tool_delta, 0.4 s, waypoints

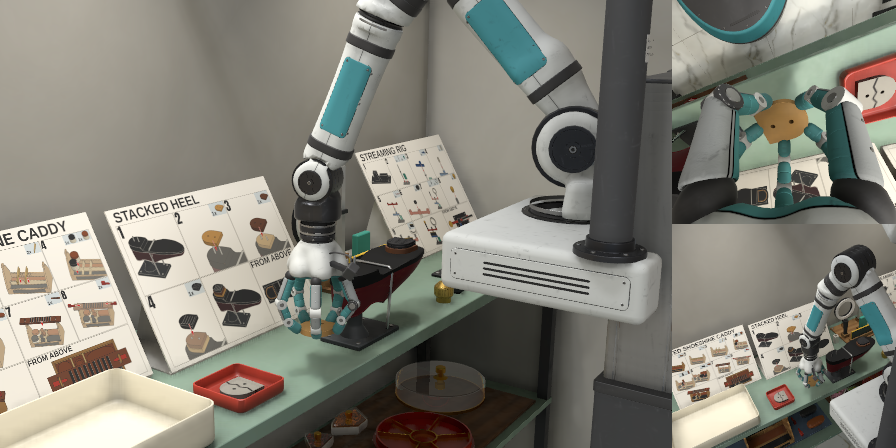R -30 515 1396, -1 100 0, -94 0 33, 55, tips 0 -36 145, 33 -11 145, 20 28 145, -21 29 146, -34 -11 145. Camera 601, 0 24 97, 100 0 0

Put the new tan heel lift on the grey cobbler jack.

R430492388501500498485t500518493i476508489m486481490r513478489l524508489
